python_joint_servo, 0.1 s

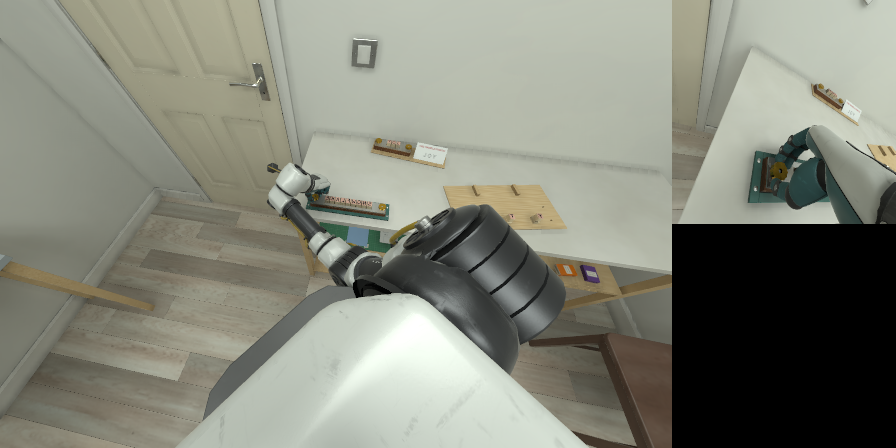R joints 18 3 77 -32 -85 74, 484 -352 42, 0 1 -100, 26 -97 -1, 20, tips 15 29 124, 24 64 125, 6 64 125, -10 43 56, -22 42 51. Torso joints 420. Base. Head -43 58. Camera 44 -49 708, 38 -36 -85, -68 -73 0
arm.servo_j([0.316, 0.055, 1.347, -0.561, -1.478, 1.298])
arm.gripper.move(0.020)
arm.move_thumb(0.015, 0.029, 0.124)
arm.move_index(0.024, 0.064, 0.125)
arm.move_middle(0.006, 0.064, 0.125)
arm.move_ring(-0.010, 0.043, 0.056)
arm.move_little(-0.022, 0.042, 0.051)
torso.move(0.420)
base.move(0.000, 0.000, 0.000)
head.move(-0.746, 1.018)

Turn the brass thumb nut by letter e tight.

arm.servo_j([0.506, 0.032, 1.055, -0.597, -1.721, 1.793])
arm.gripper.move(0.005)
arm.move_thumb(0.016, 0.040, 0.121)
arm.move_index(0.023, 0.059, 0.124)
arm.move_middle(0.006, 0.061, 0.124)
arm.move_little(-0.021, 0.041, 0.051)
